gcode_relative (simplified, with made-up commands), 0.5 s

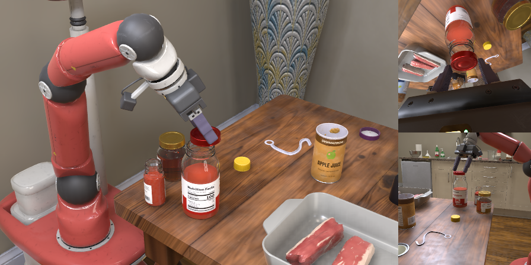R 511 2 193, 22 44 -87, -90 44 0, 58. Camera 1038 -619 649, -57 66 -50, 76 65 -1

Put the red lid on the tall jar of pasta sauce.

G91 G1 X-3.7 Y-8.4 Z-11.3 A0.3 B-0.2 C0.0 S48.5
